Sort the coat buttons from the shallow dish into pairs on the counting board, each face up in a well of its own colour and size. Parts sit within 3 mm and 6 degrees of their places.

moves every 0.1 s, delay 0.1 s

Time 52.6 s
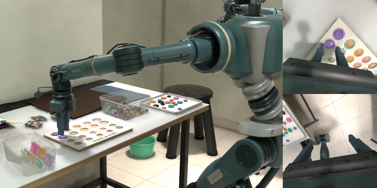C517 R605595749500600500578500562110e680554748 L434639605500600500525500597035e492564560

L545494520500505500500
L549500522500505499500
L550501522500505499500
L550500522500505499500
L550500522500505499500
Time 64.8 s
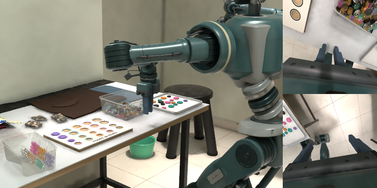C517 R605595749500600500578500562110e680555748 L511637652500600499550501587024e480566590

L533500543501504499500e494503564
L532500543500504499500
L531500544500504500500
L529500545500503500500
L527500546501503500500
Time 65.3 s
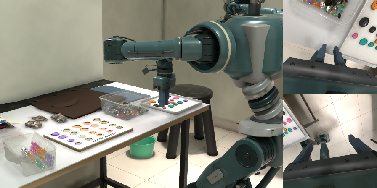C517 R605595749500600500578500562110e680554748 L528637675499600499555501583024e480568623

L526500547501504500500
L526500548501504500500e521501550
L526500548500504499500e524500547
L525503547500504499500
L525505546501503500500
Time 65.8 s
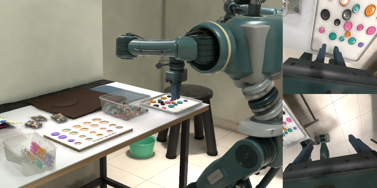C517 R605595749500600500578500562110e680554748 L543637703500600499561501579024e492570650

L523508543501503500500
L521508539501504500500
L515507529
L510505519501502500500
L504502510
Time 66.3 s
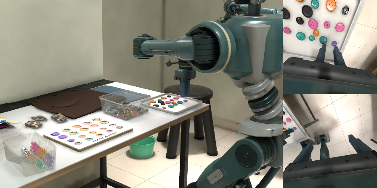C517 R605595749500600500578500562110e680555748 L553641721500600499565500576024e506574664

hold
hold
hold
hold
hold
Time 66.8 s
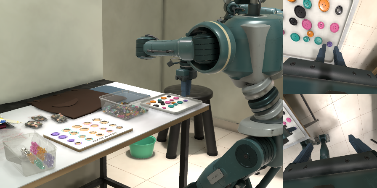C517 R605595749500600500578500562110e680555748 L553641722500600500566500575024e506574664

L499500500
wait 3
L500508500
L500516500e503505502
L500517500
L500512500
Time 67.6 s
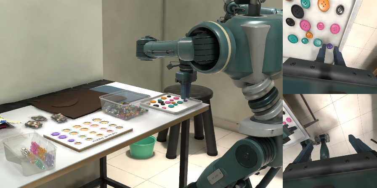C517 R605595749500600500578500562110e680555748 L553646722500600500566500576024e507576664

hold
L500502500
hold
L500500500500500500496
hold
L500500500500500500496
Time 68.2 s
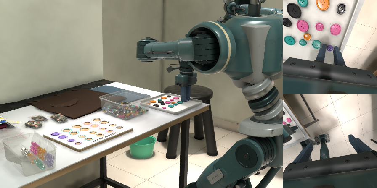C517 R605595749500600500578500562110e680555748 L553648722500600500566500575020e507577664

L500500500500500500496
hold
L500500500500500500496
hold
L500500500500500500505
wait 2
L500492500
L499484498
L493478488500499500500
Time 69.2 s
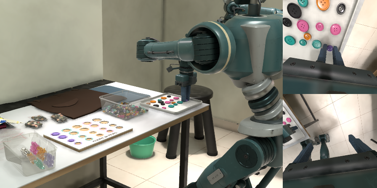C517 R605595749500600500578500562110e680555748 L553645722500600500566500575019e506575664

L487477476500498500500
L480483464500497500500
L477491456499497500500e468491465
L474497452499497500500e469494460
L474499451499496500500e471494457
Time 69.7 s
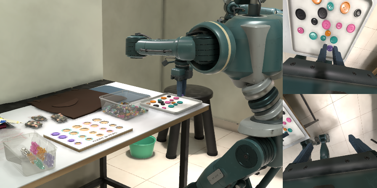C517 R605595749500600500578500562110e680555748 L544637705500600501562500578019e491570649

L474501451499496500500
L474501452499496500500
L473500452499497500500
L472500452499497500500
L471501454500496500500
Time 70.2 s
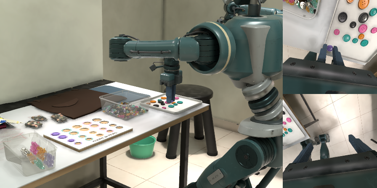C517 R605595749500600500578500562110e680555748 L528637677500600500557500582019e480569621

L470501455500496500500e494495439
L468500455499497500500e499492438
L467499457499497500500
L467500457500496500500
L467500457500496501500
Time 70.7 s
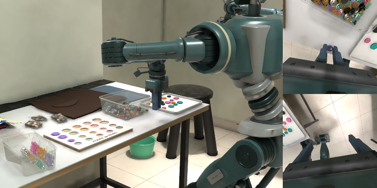C517 R605595749500600500578500562110e680555748 L514637656501600500552500586019e480566587

L466501457499496501500
L465500458499496500500
L463500460500496500500
L462500461500497500500
L460500463500497500500
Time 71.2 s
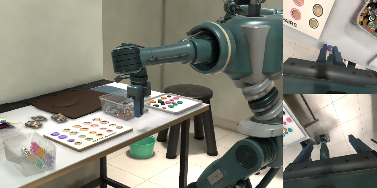C517 R605595749500600500578500562110e680555748 L495637633500600500545500589019e494565558

L459500464500496500500
L459500464500496501500
L459499464499497501500
Re500499500 L459500465499497501500e513502488
L458500465500496500500e510503491
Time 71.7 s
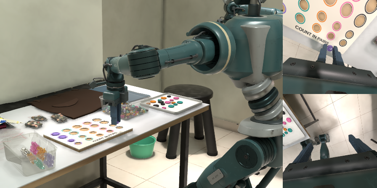C517 R605595749500600500578500562110e680555748 L471637612500600500539500592019e504564547

L458501465500496500500e507502495
L459502464500497501500
L462504467500497501500
L467506471499496500500
L474506479499497501500
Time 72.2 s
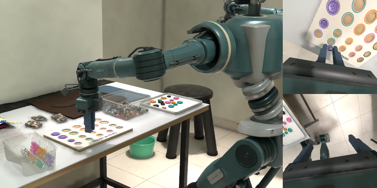C517 R605595749500600500578500562110e680554748 L451638594501600500533500594019e505564546

L482505486500498501500
L491502492
hold
hold
hold
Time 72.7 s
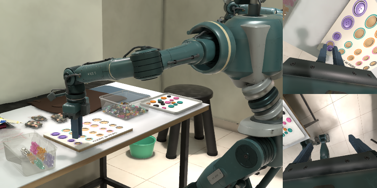C517 R605595749500600500578500562110e680554748 L446639590500600500531500595019e504564547

hold
hold
L501500500
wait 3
L500508501
L500516501
L500516501
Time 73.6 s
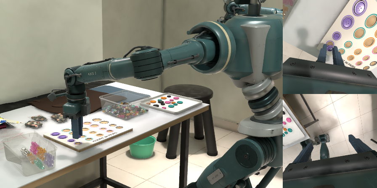C517 R605595749500600500578500562110e680554748 L446643590500600500531500595019e504564548

L500511501500500500510
L500506500500500500508
hold
hold
hold
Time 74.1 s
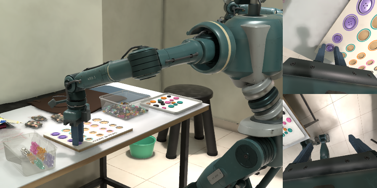C517 R605595749500600500578500562110e680554748 L446646590500600500531500595027e503564548

hold
L500496501
L502492503
L504494508
L504499512
L503504510
L502506505
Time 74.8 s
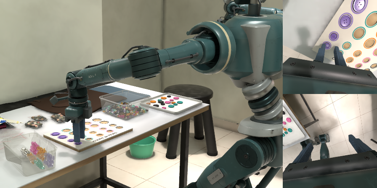C517 R605595749500600500578500562110e680554748 L448644594500600500531500595027e502564549

hold
hold
L500493500
L502485502
L512480509500503500500
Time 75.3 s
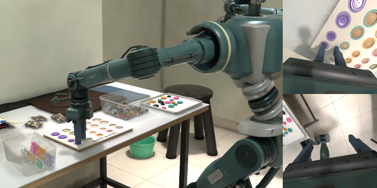C517 R605595749500600500578500562110e680554748 L448642595500600500531500595027e503564548

L523481518500507500508e507502494
L533487527500510500500e505502496
L540495533500512500500e502502500
L544500535500513500500
L544501535500513499500
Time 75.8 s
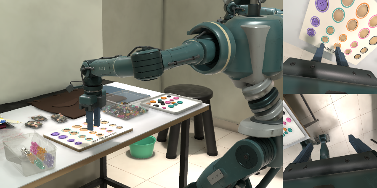C517 R605595749500600500578500562110e680554748 L463636607499600500546501589035e504564547

L544500535500512499500
L544500535500512499500
L544500535500512500500
L543500536500512500500
L542500537500513499500
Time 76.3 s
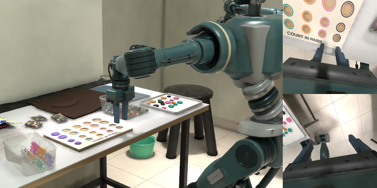C517 R605595749500600500578500562110e680555748 L487637626499600499565501576035e496564555

L541500538500513499500
Re500501500 L538501540500512500500e471501547
L537501542500512500500e471499555
L535499543501513500500
L534500543500513499500
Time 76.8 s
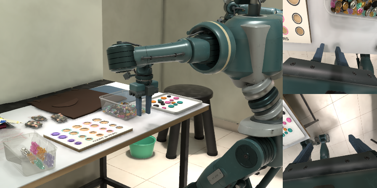C517 R605595749500600500578500562110e680555748 L507637647499600499580501559035e482565582

L534500544500512499500
L533500545500512500500
L532500546501512500500e500502567
L529501548501512499500e505500563
L525503550500513499500
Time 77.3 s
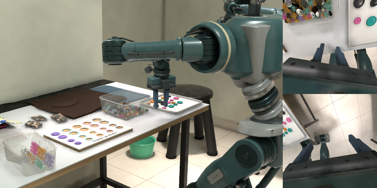C517 R605595749500600500578500562110e680555748 L526637674500600500593500538035e479567618

L521505550500513500500
L516507548501512500500
L512508544501512500500
L508507533501510500500
L506505522501507500500
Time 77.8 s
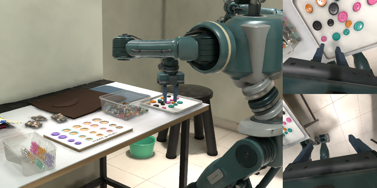C517 R605595749500600500578500562110e680555748 L534640696500600499598500518035e487570641

L503502511501504500500
hold
hold
L499500500
L499501500
L499508500
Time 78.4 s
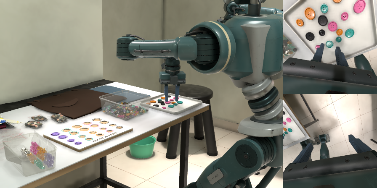C517 R605595749500600500578500562110e680555748 L535641700500600500599500513035e488571643

L500514499
L500515499
L500511500
hold
hold
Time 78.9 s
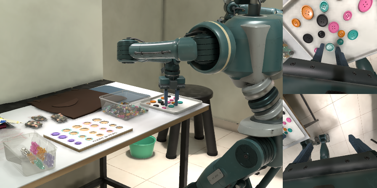C517 R605595749500600500578500562110e680555748 L535647700500600500599500513035e489574644

L500500500500500500496
hold
L500500500500500500496
L500500500500500500496
L500500500500500500496
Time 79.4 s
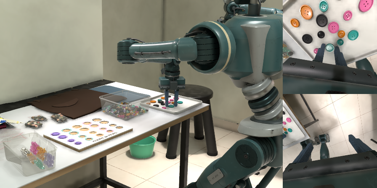C517 R605595749500600500578500562110e680555748 L535647700500600500599500513028e489574644

L500500500500500500496
hold
L500500500500500500496
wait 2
L500492500e498492499
L499483497500499500500
L496477485500497500500
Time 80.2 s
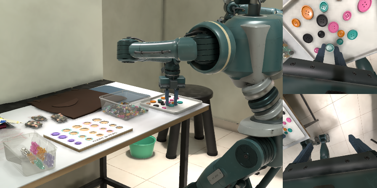C517 R605595749500600500578500562110e680555748 L535643700500600500599500514027e488571643

L492477471500494500500
L488484458499491500500
L485492449499489500500
L480498446499488500500e484496445
L476500447499488500500e487496439
